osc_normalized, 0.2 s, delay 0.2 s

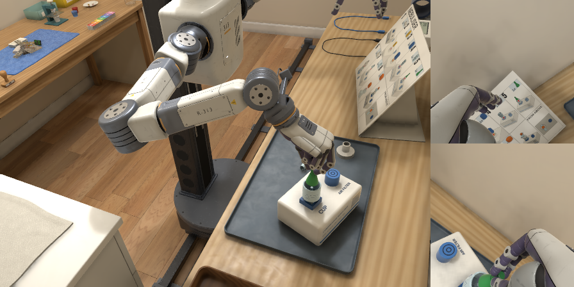R 513 -458 206, 3 0 -100, 100 0 3, 1, tips 15 38 124, 23 51 125, 6 56 125, -10 43 56, -22 42 51. L 513 -3 371, 0 0 -100, -100 0 0, 96, tips 15 12 123, 21 -106 124, 4 -106 125, -13 -107 122, -28 -104 102. Camera 616 -1060 796, -38 66 -65, 90 41 -10

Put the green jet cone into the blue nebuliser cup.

[0.003, 0.005, -0.035, -0.002, -0.009, 0.000, 1.00, 0.000, 0.000, 0.000, 0.000, 0.000, 0.000, 0.000, 0.000, 0.000, 0.000, 0.000, 0.000, 0.000, 0.000, 0.000, 0.000, 0.000, 0.000, 0.000, 0.000, 0.000, -1.00, 0.000, 0.000, 0.000, 0.000, 0.000, 0.000, 0.000, 0.000, 0.000, 0.000, 0.000, 0.000, 0.000, 0.000, 0.000]
